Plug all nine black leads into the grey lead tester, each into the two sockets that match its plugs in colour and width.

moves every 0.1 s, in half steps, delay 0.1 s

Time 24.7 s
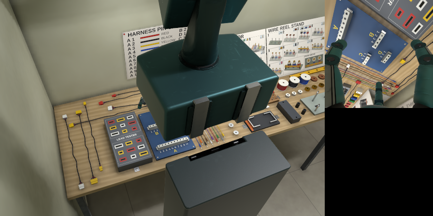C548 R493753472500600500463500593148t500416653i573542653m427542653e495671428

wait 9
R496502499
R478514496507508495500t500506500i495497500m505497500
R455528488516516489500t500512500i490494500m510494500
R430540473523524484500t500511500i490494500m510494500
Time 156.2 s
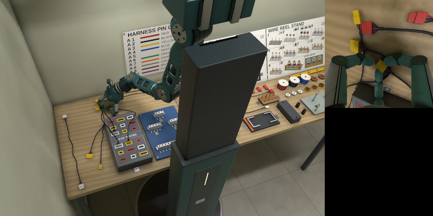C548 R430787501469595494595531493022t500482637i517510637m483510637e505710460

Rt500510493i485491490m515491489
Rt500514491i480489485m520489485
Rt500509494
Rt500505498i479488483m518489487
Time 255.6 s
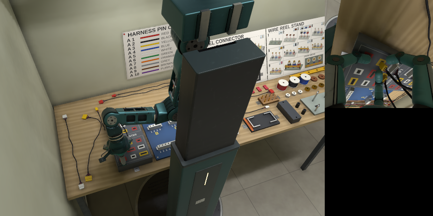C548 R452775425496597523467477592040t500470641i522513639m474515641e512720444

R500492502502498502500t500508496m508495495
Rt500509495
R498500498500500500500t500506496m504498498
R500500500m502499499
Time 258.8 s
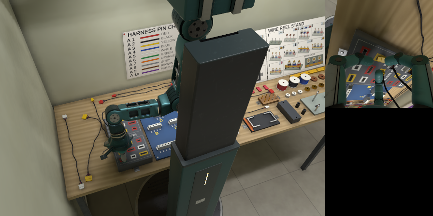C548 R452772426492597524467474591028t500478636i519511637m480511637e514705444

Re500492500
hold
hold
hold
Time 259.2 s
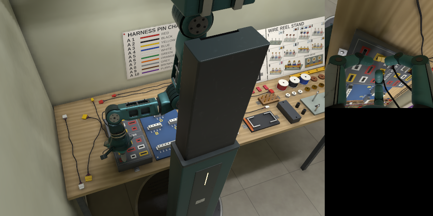C548 R452772426492597524467474591028t500478636i519511637m480511637e514702444

R500492500t500501500i498499500m502499500
R500486500498500498500t500501499i497498498m503499499
R497488504487498483500t500506496i491495494m509495494
R493494507474496467500t500501499i498499499m502499499
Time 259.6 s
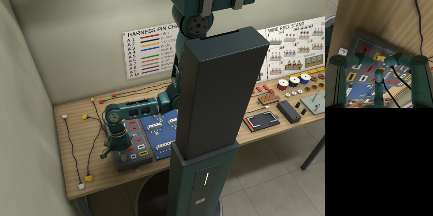C548 R452771426493597524467475591026t500479636i518510637m482511636e514703444

R488498508469496460500t500505498i494496497m506496497
R489500506469496460500t500499502i503502503m497502503
R491502506472496464500t500499502
R493504505475496469500
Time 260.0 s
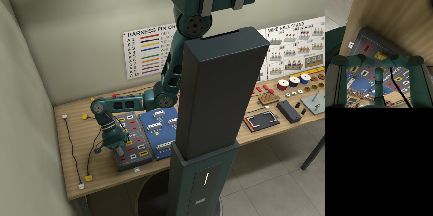C548 R451770427518598503462505592015t500483634i513507634m487507634e498700444

R495502503485498481500
R498502502493500493500
R502502502498500498500
hold
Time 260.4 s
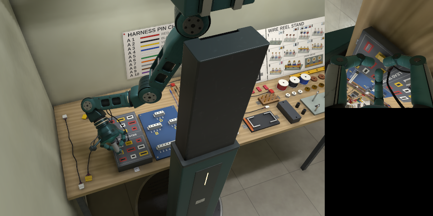C548 R450771427533594491462522590022t500481636i516509636m483510636e486696446

hold
hold
hold
R500510500496500501500
R500518500493500503500
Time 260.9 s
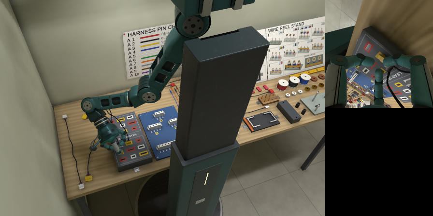C548 R450771427533594491462522590022t500481636i516509636m483510636e485696446

R498518500494500501500
R500516500496498501500
R500512502
R500506502500500500500
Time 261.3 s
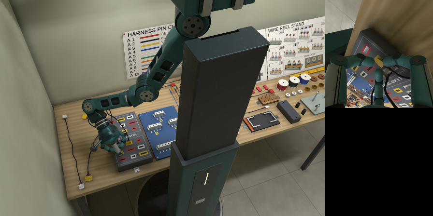C548 R450775427532594487461526588022t500481636i516509636m483510636e483695447

R498502500
hold
hold
hold
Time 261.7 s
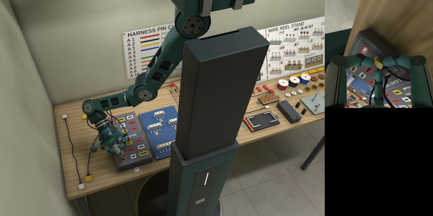C548 R450776427532594487461526588022t500481636i516509636m483510636e482694447

R502500500t500505500i496498500m503498500
Rm504498500
Rt500505500i496498500m504498500
Rt500504500i499500500m500500501
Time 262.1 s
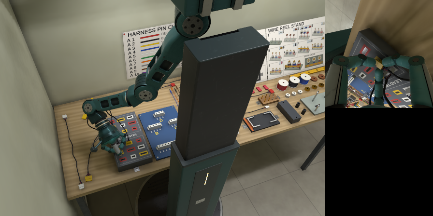C548 R450776427532594487461526588016t500485636i514508637m485509636e482694447

Rt500500499i498499498m502499498
Rt500503497i492495494m508496494
Rt500507494i486492489m514492489
Rt500511492i481489484m519489484
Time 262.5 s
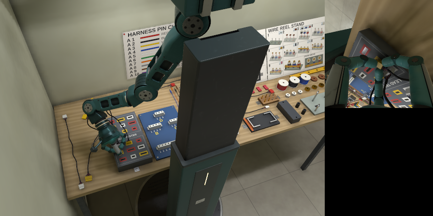C548 R450776427532594487461526588014t500488635i514508637m486508636e482694447

hold
Rt500503498
Rt500500501i481489484
hold
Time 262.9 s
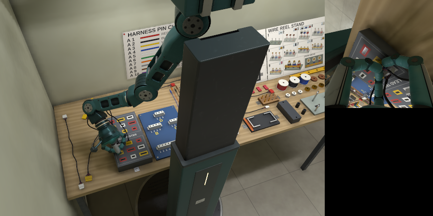C548 R450776427532594487461526588007t500498628i514508637m485508636e482694447

Rt500499501m519489485
Ri482490485m518490485
Rt500499501i483490486m518490486
Rm517490486
hold
Rt500499500
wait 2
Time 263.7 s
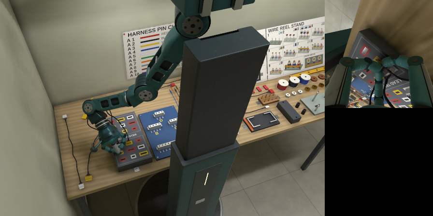C548 R450776427532594487461526588008t500496630i514508637m485508637e482694447

Rt500501499i482490485m518490485
Ri481489484m519489484
hold
hold
hold
hold
Ri482489485m519489485
hold
Rm518489485
hold
Rt500500501
Ri482490485
hold
Ri483490486m517490486
Rt500499500
Ri484491487m517490487
Rm516491487
Ri483490486m517490486
Rt500501499i482490485m518490485
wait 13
R500494500
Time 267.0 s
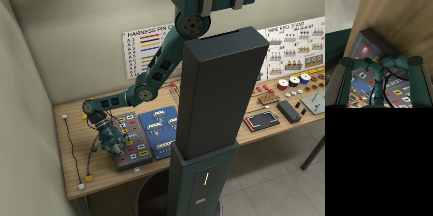C548 R450776427532594487461526588008t500497629i514508637m485508637e482694447

R500486500
R500476500
R500470500
R502480500
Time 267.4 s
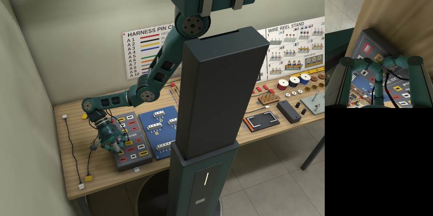C548 R450772427532594487461526588008t500497629i514508637m485508637e484695447

hold
hold
R498500500
hold
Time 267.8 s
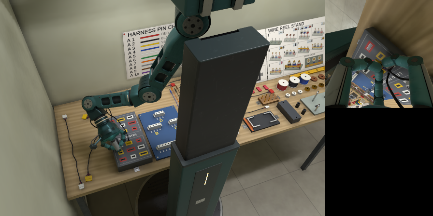C548 R450770427532594487461526588008t500497629i514508637m485508637e486696447

hold
hold
R498500500
hold
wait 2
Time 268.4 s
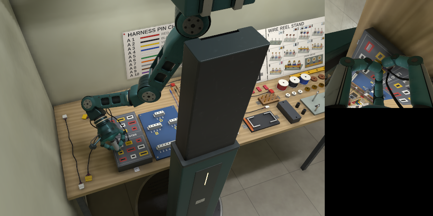C548 R450770427532594487461526588008t500497629i514508637m485508637e485696447

R502500500516502515500
R506502501531504530500
R510504500537504533500
R508504499537504533500t500502500i480489485m520489485
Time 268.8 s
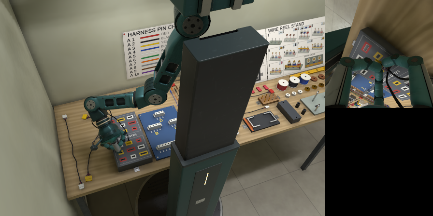C548 R450771428522598498460511591008t500497629i514508637m485508637e494699445

R506504499535504533500
R504506501533502530500
R502508500531502528500t500500501i482490485m519489485
R502508498528502527500t500498502i484491487m517490487
